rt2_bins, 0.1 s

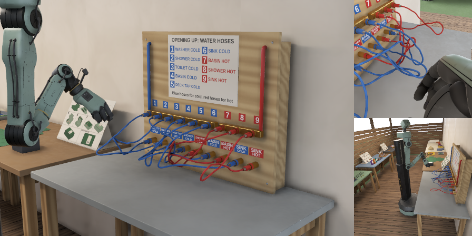R 380 205 289, 36 42 -83, 56 -81 -17, 19, tips 22 29 129, 23 83 130, 8 53 90, -13 48 80. Base. Camera 158 -1727 683, 27 94 -20, 96 -28 -1

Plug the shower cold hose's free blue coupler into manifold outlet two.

0 123 125 128 128 128 128 212 128 128 128 128 128 128 128 128 128 128 128 128 128 128 128
